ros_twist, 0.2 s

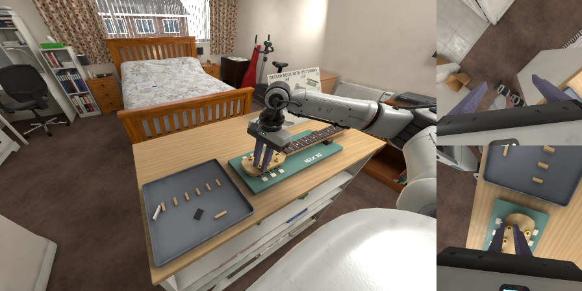R 387 -384 64, 0 0 -100, 100 7 0, 24. L 439 322 202, 0 0 -100, 74 -68 0, 128. Base. Camera 142 -46 465, 66 -42 -62, -54 -84 0

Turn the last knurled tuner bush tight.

right_twist: {linear: {x: 0.000, y: 0.002, z: 0.001}, angular: {x: 0.00, y: -0.01, z: 2.23}}
right_gripper: {position: 0.024}
left_twist: {linear: {x: 0.000, y: 0.000, z: 0.000}, angular: {x: 0.00, y: 0.00, z: 0.00}}
left_gripper: {position: 0.128}
cmd_vel: {linear: {x: 0.000, y: 0.000}, angular: {z: 0.00}}
